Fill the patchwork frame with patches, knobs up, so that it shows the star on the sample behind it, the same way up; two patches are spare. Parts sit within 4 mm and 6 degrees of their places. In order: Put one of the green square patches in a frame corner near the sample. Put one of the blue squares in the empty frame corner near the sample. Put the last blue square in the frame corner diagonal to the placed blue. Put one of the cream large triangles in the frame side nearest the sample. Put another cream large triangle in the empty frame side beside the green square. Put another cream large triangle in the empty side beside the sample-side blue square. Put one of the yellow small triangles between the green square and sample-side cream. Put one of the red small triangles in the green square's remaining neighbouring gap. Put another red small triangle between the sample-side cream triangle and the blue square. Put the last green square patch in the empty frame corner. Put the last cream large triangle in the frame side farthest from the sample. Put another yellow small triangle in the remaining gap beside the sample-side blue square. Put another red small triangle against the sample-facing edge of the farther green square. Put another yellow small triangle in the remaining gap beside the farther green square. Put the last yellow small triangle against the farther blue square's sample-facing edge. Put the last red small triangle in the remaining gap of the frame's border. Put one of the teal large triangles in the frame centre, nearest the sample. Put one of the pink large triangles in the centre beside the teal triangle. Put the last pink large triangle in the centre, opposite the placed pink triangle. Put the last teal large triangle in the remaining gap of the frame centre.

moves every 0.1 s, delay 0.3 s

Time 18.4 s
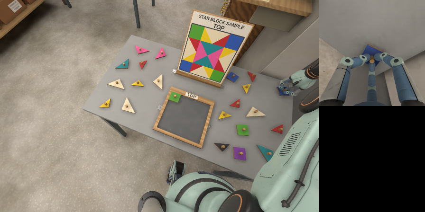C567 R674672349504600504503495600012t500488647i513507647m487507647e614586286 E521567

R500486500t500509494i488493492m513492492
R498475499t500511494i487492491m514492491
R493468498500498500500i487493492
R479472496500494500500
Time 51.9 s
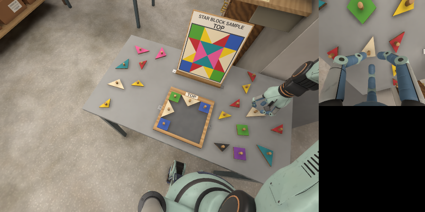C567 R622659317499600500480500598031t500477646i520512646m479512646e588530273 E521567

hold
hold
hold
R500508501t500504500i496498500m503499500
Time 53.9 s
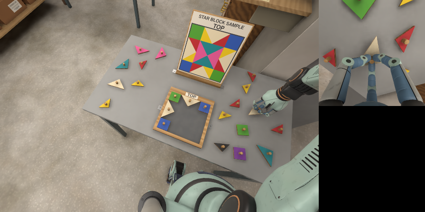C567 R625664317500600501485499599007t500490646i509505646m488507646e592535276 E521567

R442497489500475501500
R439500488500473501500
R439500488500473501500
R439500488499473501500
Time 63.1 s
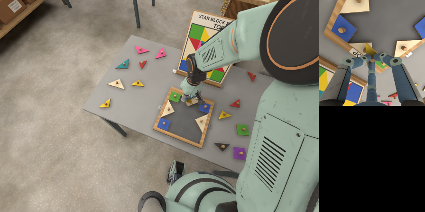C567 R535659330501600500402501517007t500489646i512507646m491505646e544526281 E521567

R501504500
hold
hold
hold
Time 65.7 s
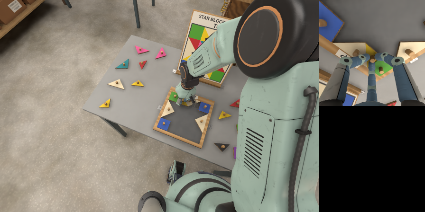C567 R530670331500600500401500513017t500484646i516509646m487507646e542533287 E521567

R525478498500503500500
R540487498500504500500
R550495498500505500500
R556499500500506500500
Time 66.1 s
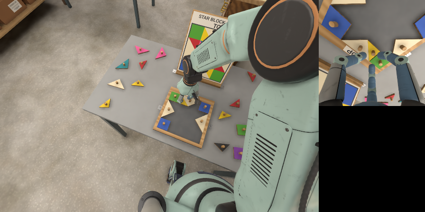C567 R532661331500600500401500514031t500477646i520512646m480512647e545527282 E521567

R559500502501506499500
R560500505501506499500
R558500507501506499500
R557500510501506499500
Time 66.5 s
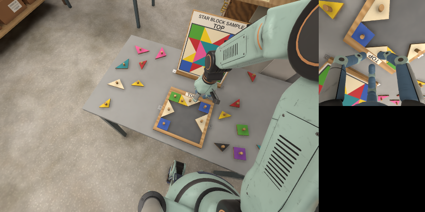C567 R552657331499600501402499521031t500477646i520512646m480512647e555524279 E521567

R557500514501506499500
R556500517501506499500
R554501520501506499500
R553500524501506499500
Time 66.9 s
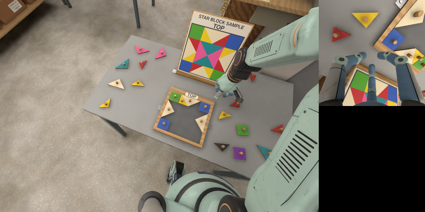C567 R578657334500600502405499530031t500477646i520512646m480512647e566527279 E521567

R552500528502506499500
R549500531502506499500
R547500534501506499500
R545500538501506499500
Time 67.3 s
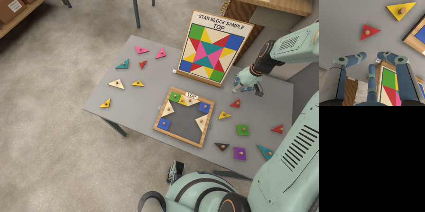C567 R602657343501600503408499538031t500477646i520512646m480512647e578534283 E521567

R543501542501506499500
R538502540501506499500
R531506537502505499500
R522510528502503499500
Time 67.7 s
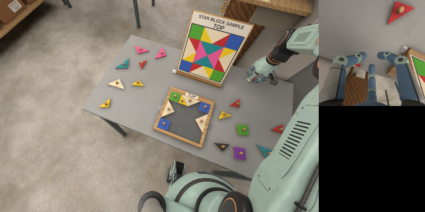C567 R620657356501600505411499545031t500477646i520512646m480512647e587548290 E521567

R511514516501502499500
R504514507
R501510502
R501506501
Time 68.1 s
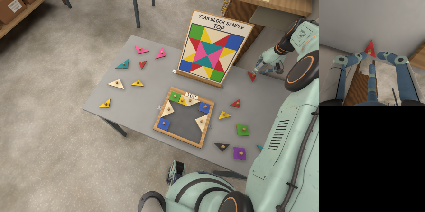C567 R636660373502600505415499552031t500477646i520512646m480512647e594572297 E521567

hold
hold
hold
R499507499t500504500i496498500m504498500
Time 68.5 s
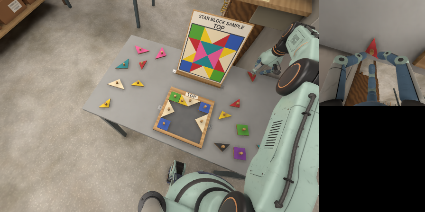C567 R637664375502600506415499553031t500477646i520512646m480512647e595578298 E521567

R500514499
R500516500t500504500i496498500m504497500
R500514500t500504500i496498500m504497500
R500510500t500504500i496498500m504497500
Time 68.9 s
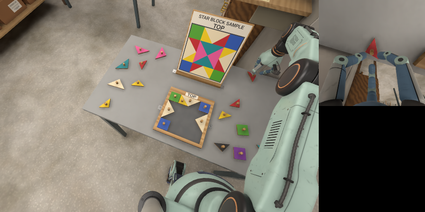C567 R637665375503600506415499553029t500478646i519511646m480512647e595578298 E521567

R500505500t500504500i496497500m504498500
R500502500t500504500i496497500m505498500
Rt500504500i496497500m505498500
Rt500504500i496497500m505497500
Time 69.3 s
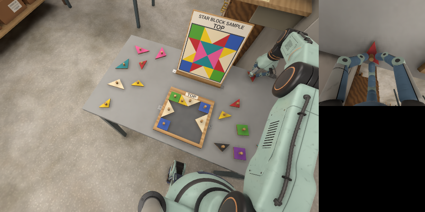C567 R637671374503600506415499553018t500483646i515509647m485508647e595582299 E521567

R500499500t500501500i498499499m502499499
R500494500t500504498i493496496m506496496
R500487500t500508495i488494492m511493492
R499476498t500510494i486492491m514492491
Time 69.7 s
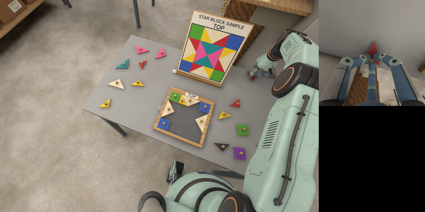C567 R637672374503600506415499553010t500487647i511506647m489507647e595582299 E521567

R496468494i487493492m513493492
R488472483500499500500
R477481471500498500500
R466490460499497501500
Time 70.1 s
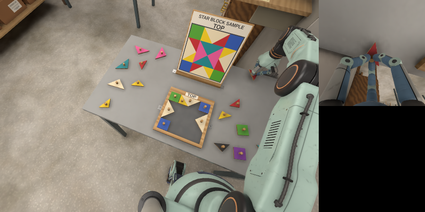C567 R637666374503600506415499553007t500488646i510506646m490505646e595578298 E521567

R458497456499496501500
R452500457499497500500
R448500460499497500500
R446501465499496501500
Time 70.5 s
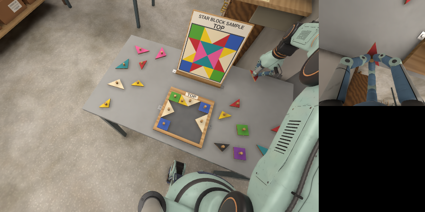C567 R628657363503600506414499551007t500488646i510506646m490505646e590554292 E521567

R442501469499496501500
R441501474498497501500
R439500478498497501500
R439500482499497501500
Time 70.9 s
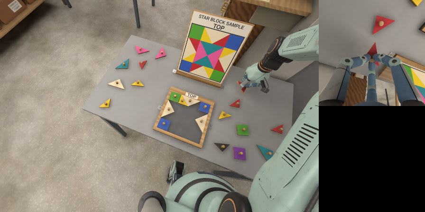C567 R607657346503600507411499546007t500488646i510506646m490505646e579535283 E521567

R439500485499497501500
R437500487499497501500
R437501490499497501500
R436500491500496501500
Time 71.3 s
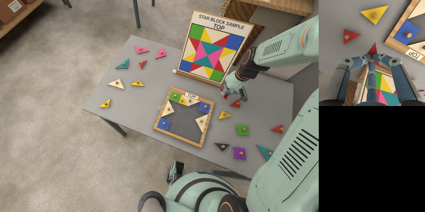C567 R584657336502600506410500543007t500488646i510506646m490505646e567526279 E521567

R437500492500496501500i488492493
R437500493499497501500
R437501493499497501500
R445506494500497501500
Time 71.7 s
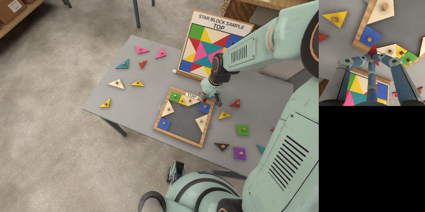C567 R553657330502600505407500538007t500488646i510506646m490505646e554523277 E521567

R456511494
R474517497500499501500
R488521499
R496518500
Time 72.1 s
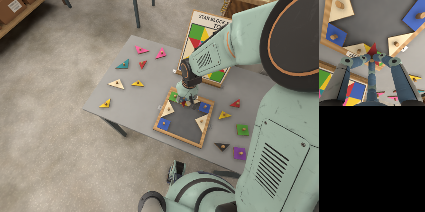C567 R527658327501600505406500533007t500488646i510505646m491505646e542524277 E521567

R499510500
R501504500
hold
R500500500
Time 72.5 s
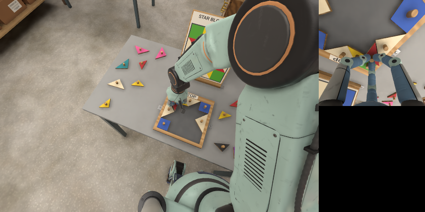C567 R519666326501600505405499532007t500488646i510505646m491505646e537528282 E521567

hold
R500500500
R500501500499499500500
R500502501499498501500
R500504501
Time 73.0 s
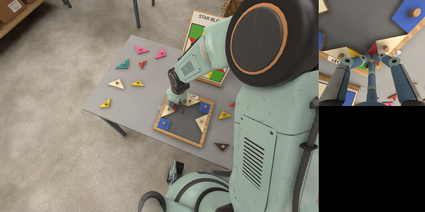C567 R519667326500600505405499532007t500488646i510505646m491505646e537529282 E521567

R500505501
R499505501
R499505501
R499504501
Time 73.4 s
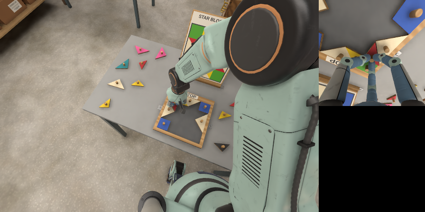C567 R519668326499600504405498531007t500488646i510505646m491505646e537530283 E521567

R499503500
R500502500
hold
hold
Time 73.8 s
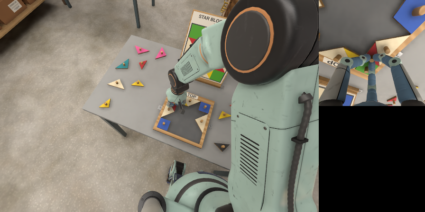C567 R519670326499600504405498531007t500488646i510505646m491505646e536531285 E521567

R500501500t500508496i490493494m510494494
Rt500503499i496497498m504498498
Rt500499500i501500500m499500500
R500500500t500497500i502501500m498501500
R500495500t500496500i504502500m496502500
R500488500t500490500i509506500m490506500
R502478499t500492500m491505500
R506472498500501500500m494504500
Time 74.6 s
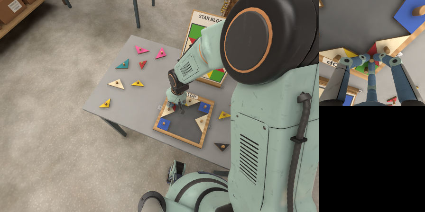C567 R519670326499600504405498531011t500486646i512506646m489506646e536532285 E521567

R519476495500503500500i502501500
R534484492499504500500
R547492488499506500500
R553498486499507500500
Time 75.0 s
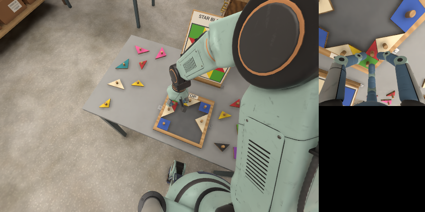C567 R519663326499600504405498531029t500477646i519511646m481511646e538526280 E521567

R557500485500508500500
R557500485500507499500
R558500485499507499500
R558500485499508500500
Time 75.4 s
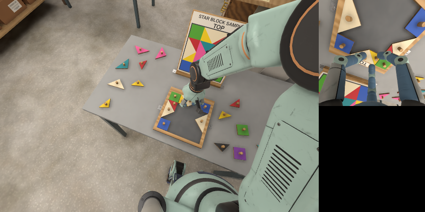C567 R535657322499600503407498538031t500477646i520512646m480512646e548521274 E521567

R558500485499508500500
R558500486499507499500
R558500485499507499500
R558500485499508499500
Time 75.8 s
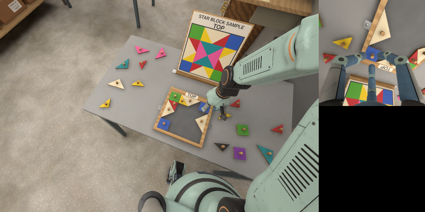C567 R560657316499600503412498548031t500477646i520512646m480512646e560519271 E521567

R557500486499508499500
R558500486499508499500
R559500486499508499500
R559501485499507499500
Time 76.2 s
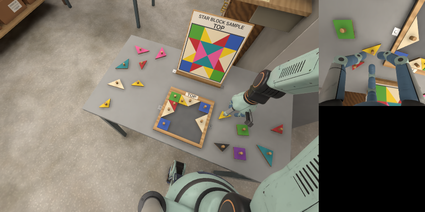C567 R588657309499600502419498559031t500477646i520512646m480512646e572519268 E521567

R557501485499507500500
R557500486499508500500
R557500486499508499500
R556501486499507499500
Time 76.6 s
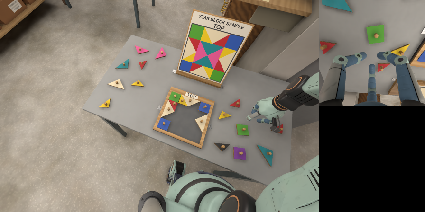C567 R614657303500600501426499567031t500477646i520512646m480512646e584522265 E521567

R550504487500506499500
R540508490500505499500
R524513494
R511516498500502499500
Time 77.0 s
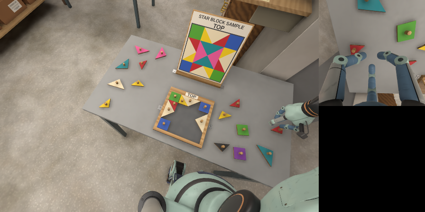C567 R639657297499600500434499575031t500477646i520512646m480512646e596527263 E521567

R503512500500501499500
R500507500
R499503500
hold
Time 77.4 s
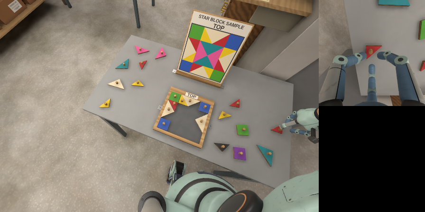C567 R650662294499600500438499579031t500477646i520512646m480512646e604533263 E521567

hold
R501507500t500503500i496498500m503498500
R501515500
R501517500t500503500i496498500m504498500
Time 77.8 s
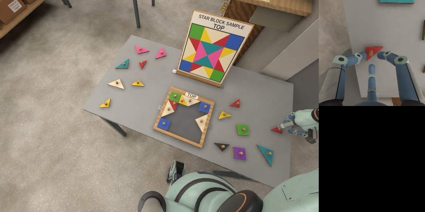C567 R651664294500600500438500579031t500477646i520512646m480512646e605534264 E521567

R500514500t500503500i496498500m504498500
R500510499t500503501i496498500m504498500
R499505499t500503501i496498500m504498500
R500502500t500504500i496497500m504498500
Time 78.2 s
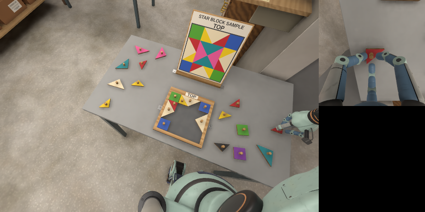C567 R651669294500600500438500579024t500480646i517510646m482510646e607537265 E521567

Rt500505500i496497500m504498500
R500500500t500505500i496497500m504497500
R500499500t500505500i495498500m504497500
R500494500t500502499i497499499m502499499
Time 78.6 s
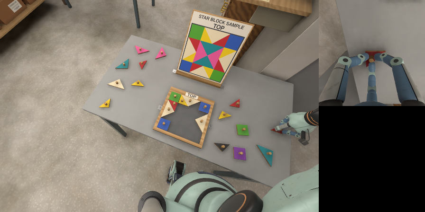C567 R651672294500600500439500579015t500484647i512507647m487508646e608539266 E521567

R499486500t500506496i492496495m507496495
R498475500t500509494i488492491m512493492
R494468501t500511495i487491491m514492492
R482472505t500510495i488492492m513493492
